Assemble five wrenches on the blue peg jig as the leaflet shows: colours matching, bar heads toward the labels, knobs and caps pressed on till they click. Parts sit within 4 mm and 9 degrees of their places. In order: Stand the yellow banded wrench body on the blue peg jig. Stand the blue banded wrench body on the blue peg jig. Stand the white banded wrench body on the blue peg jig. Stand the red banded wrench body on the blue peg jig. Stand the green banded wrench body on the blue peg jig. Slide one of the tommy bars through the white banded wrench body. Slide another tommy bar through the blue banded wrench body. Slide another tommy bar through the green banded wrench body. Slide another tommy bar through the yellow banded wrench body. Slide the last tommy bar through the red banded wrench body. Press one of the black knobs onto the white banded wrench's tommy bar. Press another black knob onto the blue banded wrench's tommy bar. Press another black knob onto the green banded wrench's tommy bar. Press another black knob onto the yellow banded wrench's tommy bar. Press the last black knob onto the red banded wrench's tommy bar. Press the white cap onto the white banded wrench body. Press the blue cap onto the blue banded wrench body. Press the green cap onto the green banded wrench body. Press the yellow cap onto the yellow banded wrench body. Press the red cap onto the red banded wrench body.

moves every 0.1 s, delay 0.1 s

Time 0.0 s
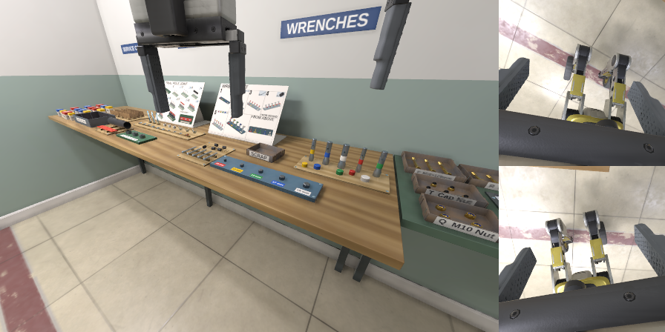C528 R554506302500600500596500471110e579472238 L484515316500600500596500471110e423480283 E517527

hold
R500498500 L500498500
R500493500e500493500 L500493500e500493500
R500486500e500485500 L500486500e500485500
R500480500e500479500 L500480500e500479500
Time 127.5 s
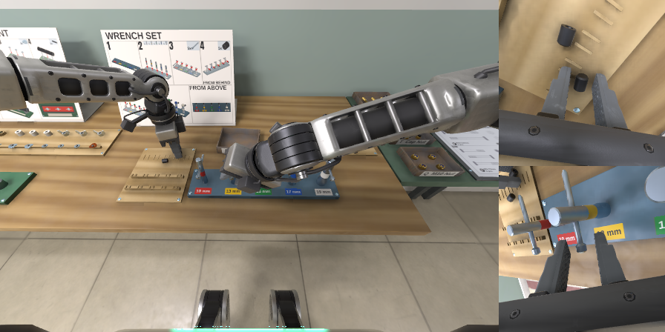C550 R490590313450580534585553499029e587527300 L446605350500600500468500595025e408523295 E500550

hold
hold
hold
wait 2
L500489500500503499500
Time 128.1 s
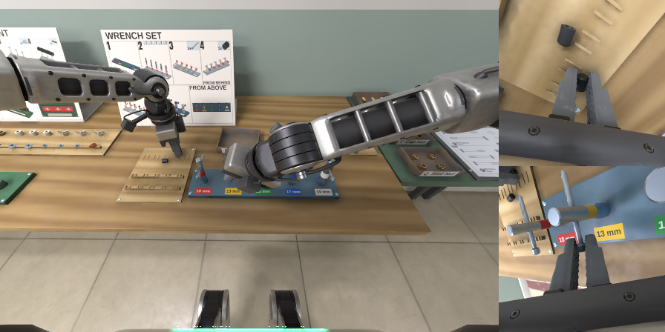C550 R490590313450580534585553499010e587527300 L446605350500600500468500595012e408523295 E500550

L502478499500509497500
L509474496501521493500
L517477492502533489500
L526480488504540487500
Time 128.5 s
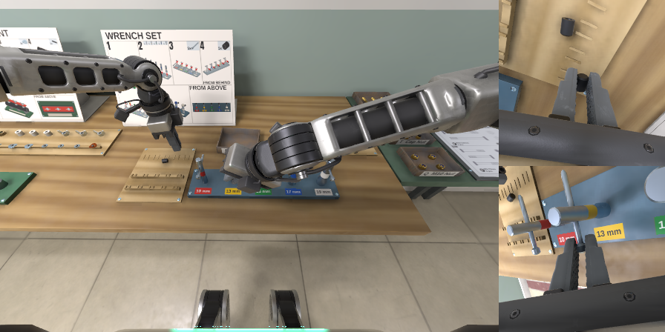C550 R490590313450580534585553499010e587527300 L448597349507600500489500599012e405521293 E500550

L532483484506542487500
L536487484508542487500e493503495
L537489487510541486500e495506497
L538492490512541486500e499508500
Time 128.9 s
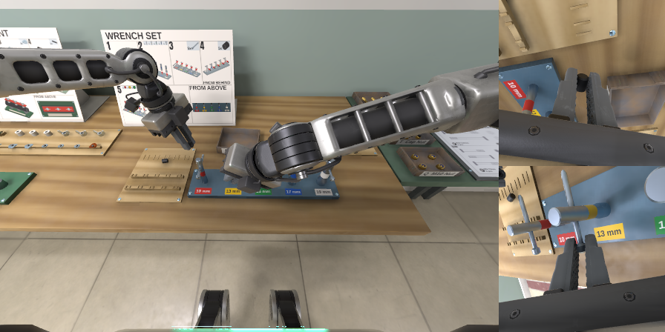C550 R490590313450580534585553499010e587527300 L462590343526597501547487587012e401522290 E500550

L539495493514540486500
L541498496517539486500
L541500497518538486500
L538500497518534488500
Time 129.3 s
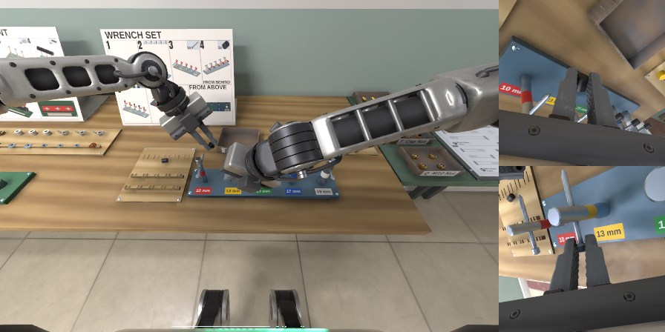C550 R490589313450580534585553499010e587527300 L481588340548588500582455535012e402528292 E500550

L534500496517529489500
L525500492512519492500
L516500489507510496500
L507500492
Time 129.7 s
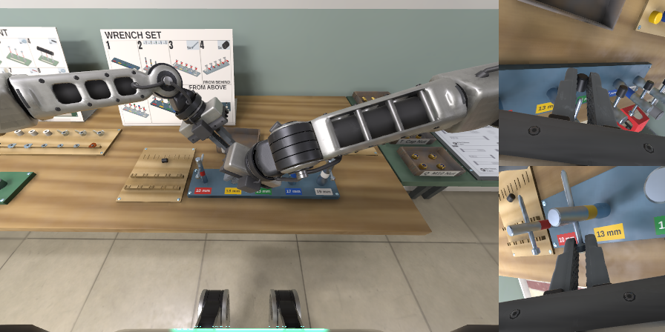C550 R490589313450580534585553499010e587527300 L492588337557582500582443501012e404533293 E500550

hold
hold
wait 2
L500500498
L501500495500501500500
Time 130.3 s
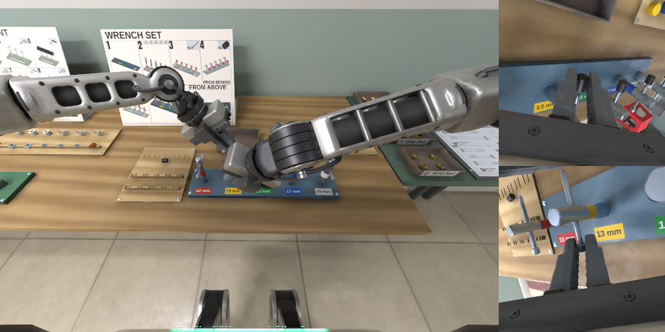C550 R490589313450580534585553499010e587527300 L493588336557582500582443500012e404533293 E500550

L501500492
L500500492
L500500495
hold
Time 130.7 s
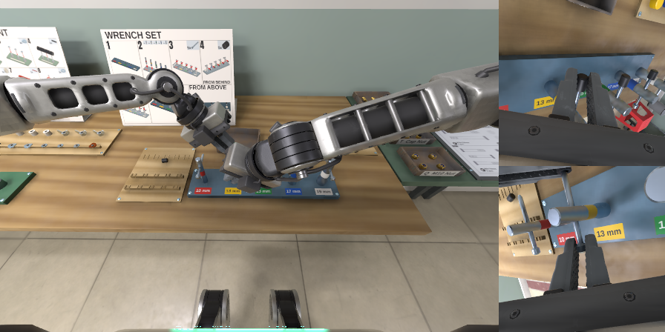C550 R490589313450580534585553499010e587527300 L493588333557582500582443499012e403533292 E500550

hold
R500500502 L500501496
R500500503 L500501492e497496498
R500500504 L500500490
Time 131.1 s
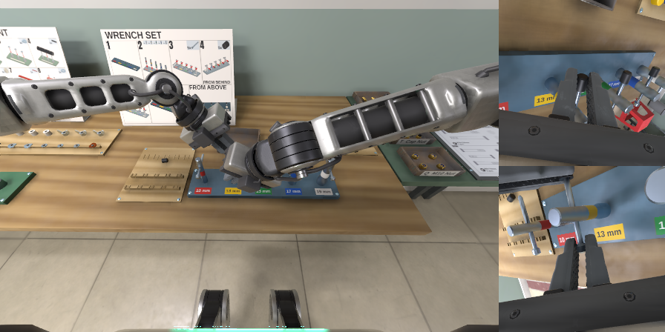C550 R490589313450580534585553499010e587527300 L493588332557582500582443499012e402532292 E500550

R500500506 L500500489
L501501489
L501502491
R502499507 L501502495
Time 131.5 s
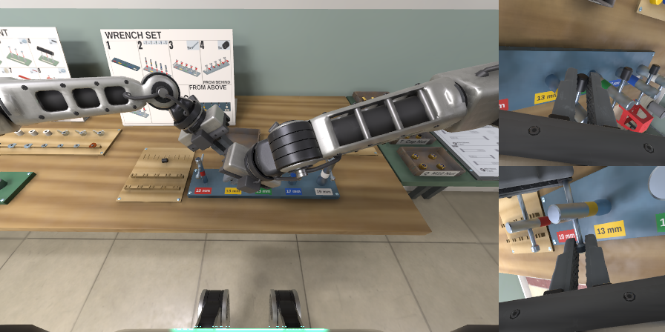C550 R490590312450580532585553499010e587526300 L493588331557582502582443499012e401531291 E500550

R502499505 L501502498
R501499502 L501502501498501500500
R500499500 L501501504
R500500498501500500500
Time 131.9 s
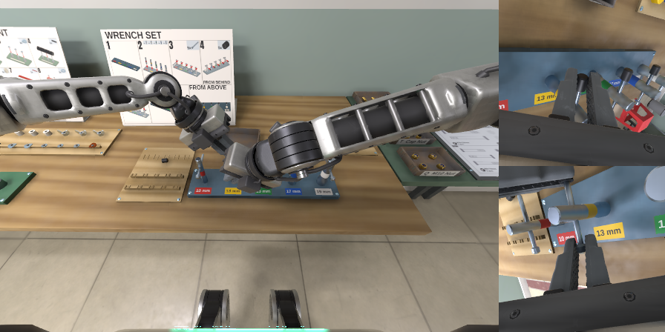C550 R490589313450580534585553499010e587527300 L493588331557582500582443499012e402532292 E500550

hold
hold
R499500498 L499500501
R499500499 L499500500
R500500500
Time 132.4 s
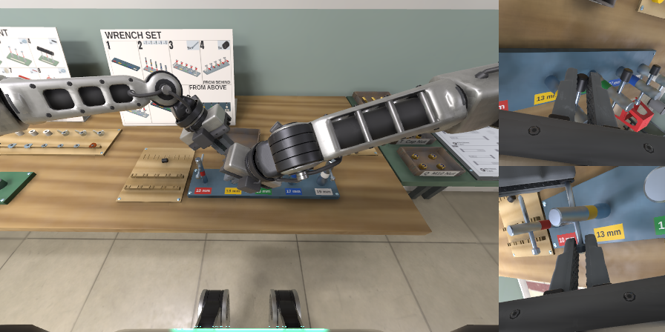C550 R490589313450580535585553499010e587527300 L493588331557582499582443499012e402532292 E500550

hold
hold
R500500500500500500519 L500500500500500500513
hold
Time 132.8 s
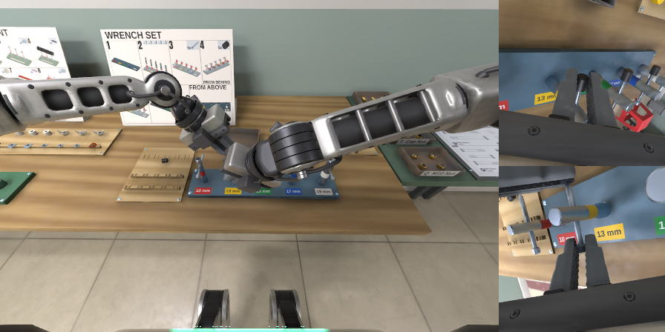C550 R490589313450580535585553499010e587527300 L493588331557582500582443499012e402532292 E500550

hold
hold
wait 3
L500497510
L498494520499498501500
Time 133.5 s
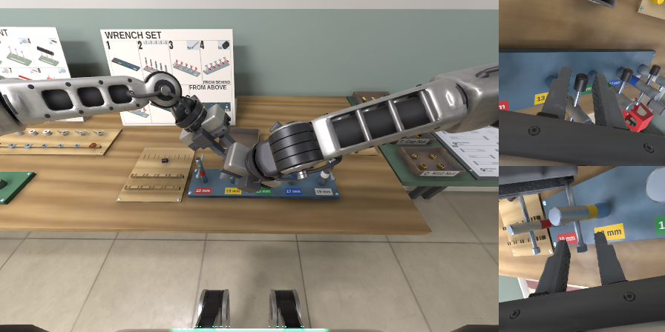C550 R490589313450580535585553499029e587527300 L493588331557582500582443499025e402532292 E500550

L486493522493489504500
L470495518486478509500
L458498511483470512500
L454501504482466514500e490481492
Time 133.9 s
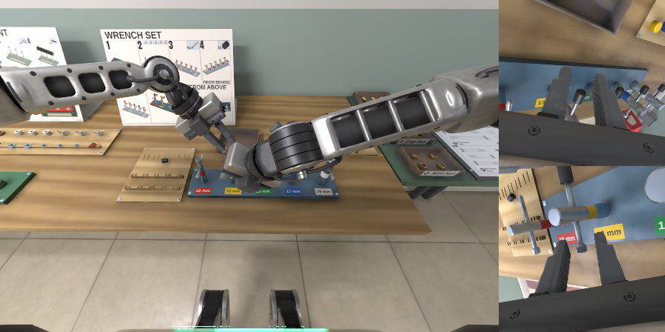C550 R490589313450580535585553499029e587527300 L486586339552585500584449518025e404530293 E500550

L452502501483463514500e489480490
L452501501485462514500e490482490
L453504500487461514500
R499499498 L454506501488460514500
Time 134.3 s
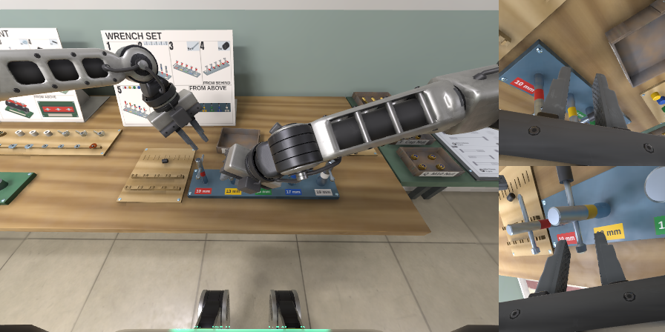C550 R490590313450580534585553499029e587527300 L466587341534594500568475569025e399522289 E500550

R498496487 L456511500490460514500
R491494477 L459515501493460514500
R471495482 L465518501496463514500
R452498494 L471520500497468512500e502496501
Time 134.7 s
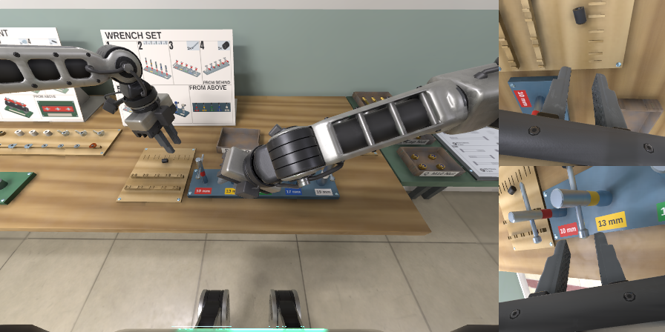C550 R489588308450580535585553499029e585527301 L448591341514599500520497598025e396519286 E500550

R454500501 L480518500498477508500
R468500501 L487512501500485505500
R485500500 L495506500500492503500
hold
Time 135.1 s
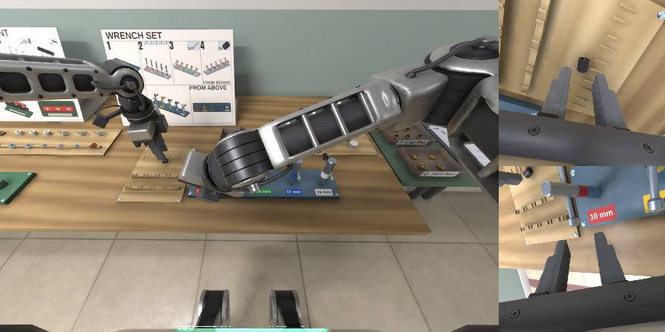C550 R472588307450580535585553499029e567529306 L439598341501600500484500599025e397519287 E500550

hold
hold
R500502508 L500507500
R500504515 L500514500
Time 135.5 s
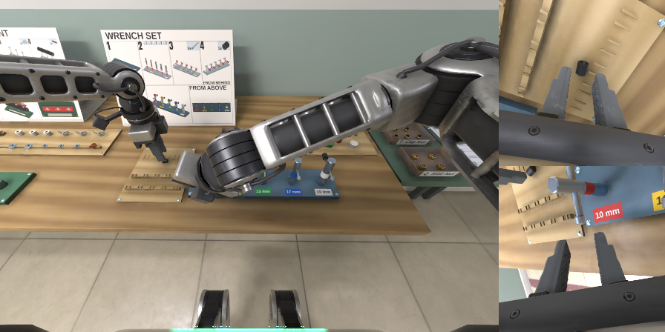C550 R470588307450580535585553499029e566529306 L438599341500600500481500598025e397520287 E500550

R501505517 L500518500
R500504514 L501515500
R500502508 L500508500
R500500503
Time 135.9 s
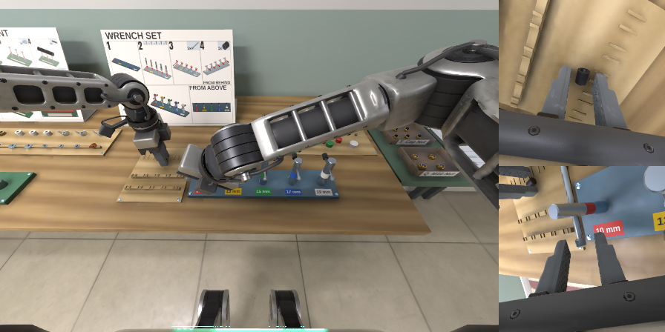C550 R471590313450580535585553499029e567530306 L438605341500600500481500598025e398522288 E500550

L500500500
L500500500
R500500500500500500472 L500500500500500500475
hold
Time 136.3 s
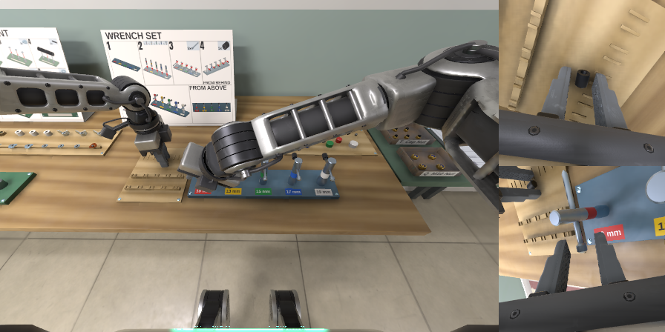C550 R471589314450580535585553499029e568530306 L438605341500600500481500598025e398522288 E500550

hold
hold
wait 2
L501488500500496498500
L503477500500489496500
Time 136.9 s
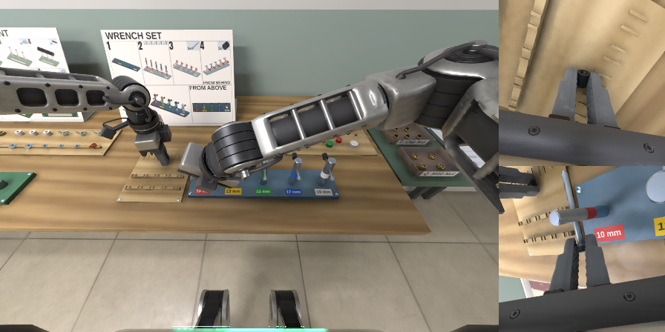C550 R471589314450580535585553499010e568530306 L438605341500600500481500598012e398522288 E500550

L511472500498476490500
L521475499496465485500
L530478499493459483500e496495495
L537481498490458482500
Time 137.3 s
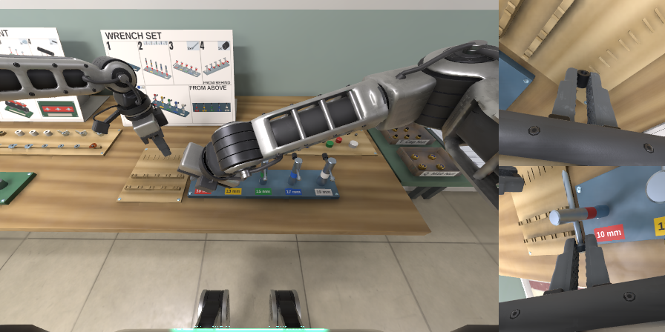C550 R471589314450580534585553499010e568530306 L444594341516599500445510583012e395520285 E500550

L541486499488458482500
L541491499485459482500
L539497498483462483500
L536501497484467485500
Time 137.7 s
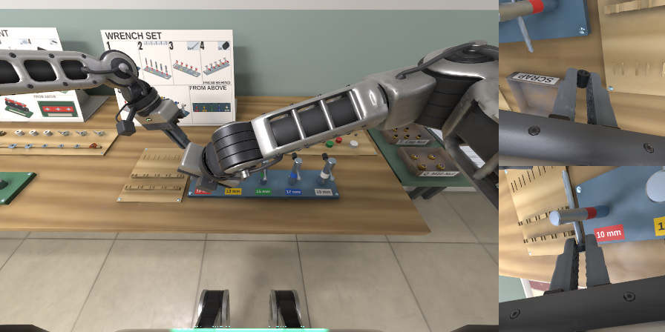C550 R471590314450580535585553499010e568530306 L461589340542591499415540533012e395520285 E500550

L527502492488478489500
L517501488493488494500
L508500491
L503500497499499499500
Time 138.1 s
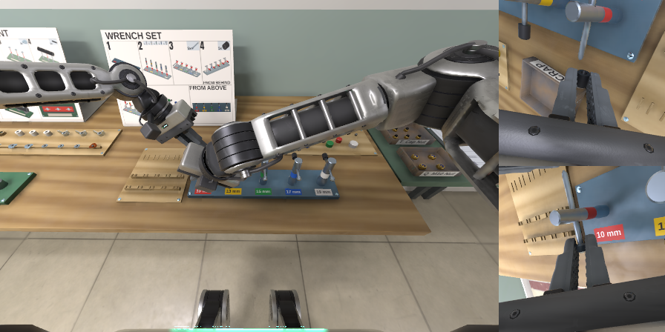C550 R471590314450580534585553499010e568530306 L472589337554584499416554501012e396523286 E500550

hold
L500500500500500500500
hold
hold
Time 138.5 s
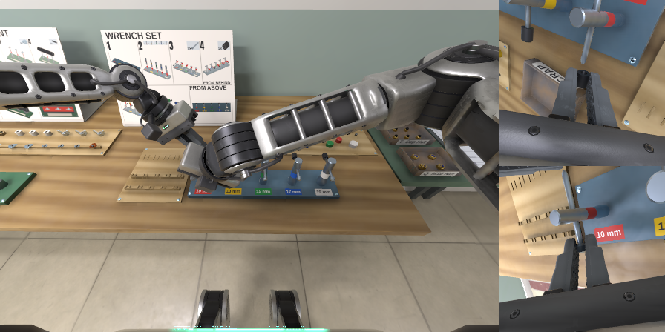C550 R471590314450580535585553499010e568530306 L472589337555584499416555501012e395523286 E500550

L501499496
L502498493e499494498
Re499496500 L502498491
L501499491
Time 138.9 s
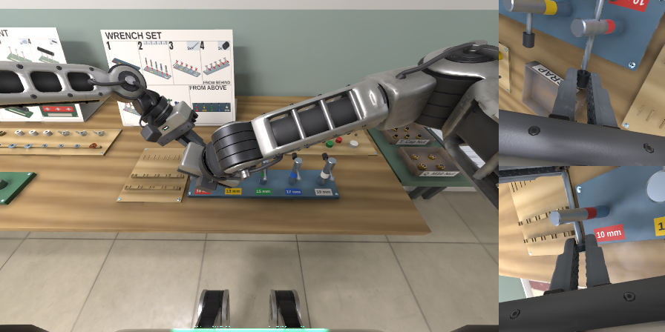C550 R471589314450580535585553499010e568530306 L472588335554584499416554501012e395521285 E500550

L500500494
hold
hold
R500500501 L500500496
R500500503 L500500492
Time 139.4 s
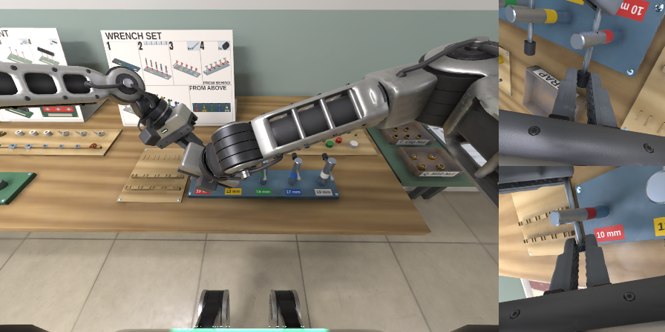C550 R471590314450580535585553499010e567529306 L472589333554584499416554501012e394521284 E500550

R500500504 L500500490
R501500507 L500500488
L500501489
hold
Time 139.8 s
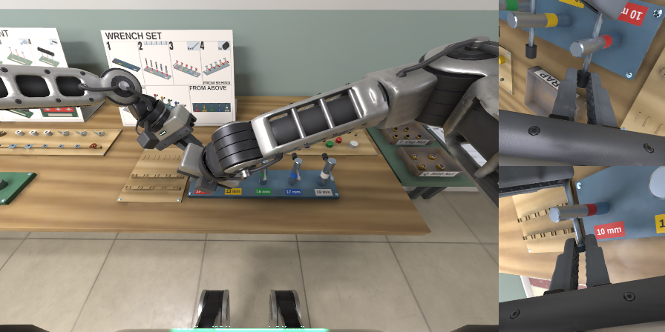C550 R470590313449580532585553500010e567529306 L472588331555584502416555501012e392520282 E500550

R502499508 L501502495
R502499506 L501503498
R501499503 L500502501
R501500500 L500502503
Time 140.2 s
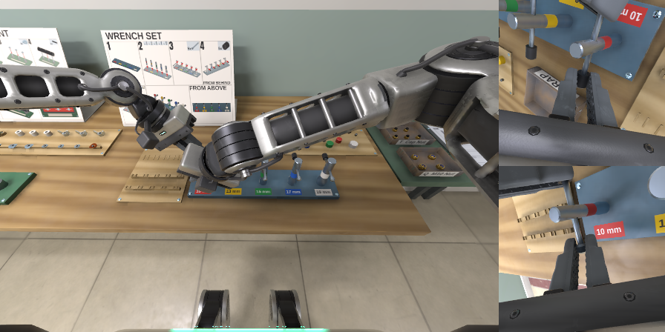C550 R470590313450580533585553500010e567529306 L472588331555584501416555501012e393520283 E500550

R500500499 L500501503
hold
R500500498
hold
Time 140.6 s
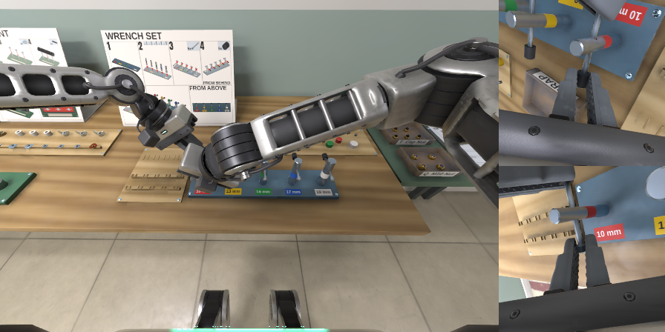C550 R471590313450579535585553499010e567529306 L473589331554584498416555501012e394521284 E500550

hold
R500500499 L500500501
R500500500
R500500500500500500500 L499500500
hold
L500500500
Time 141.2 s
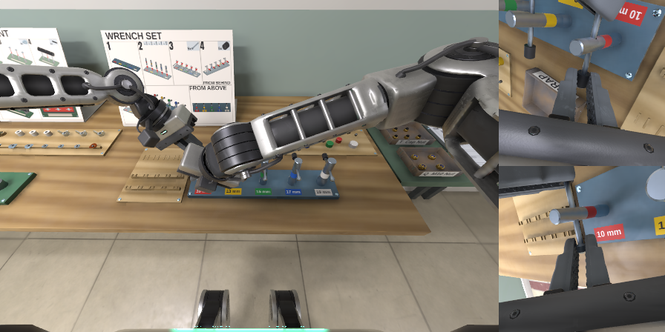C550 R470590313450579535585553499010e567529306 L472589331554584499416555501012e393521284 E500550

hold
R500500500500500500519 L500500500500500500513
hold
R500500500
hold
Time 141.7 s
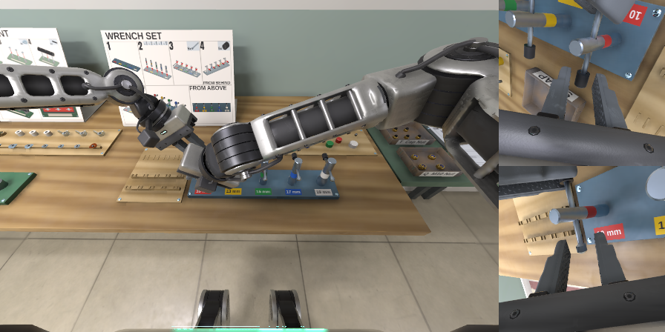C550 R471590313450579535585553499029e567529306 L472589331554584499416554501025e393521284 E500550

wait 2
R501490494500500500513 L500496511
R503478489500500499500 L499492520502502501500
R515466493499501497500 L493490522509512503500
R529461501497503494500 L485491517516524505500
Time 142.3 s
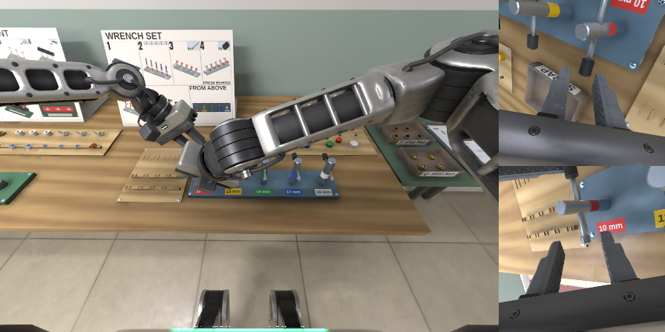C550 R472584310451580535585552499042e569523305 L472587337554584500416554505025e396521286 E500550

R544472512497503493500 L480492509521532507500
R554489521497502493500 L478493503523535509500
R560499526497503493500 L477493500523536509500
R560501527497503492500 L478493499521537509500e492494490
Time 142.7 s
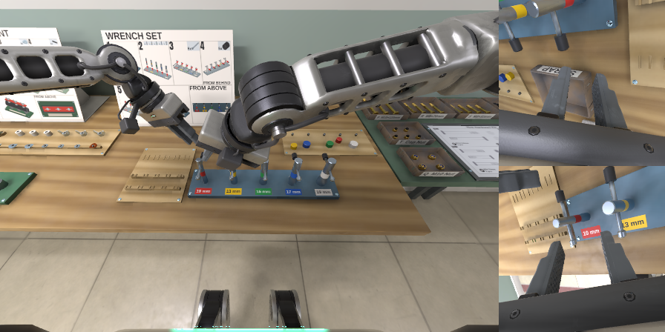C550 R491574316460586533590544494042e587517299 L463583340545589503426535557025e393520283 E500550

R559501527497503492500 L477494499520538510500
R560501527497503492500e537497477 L477494499519539511500
R560501526497503493500e532498477 L477494499518539511500
R559501526498503492500e527500479 L478494499516540512500
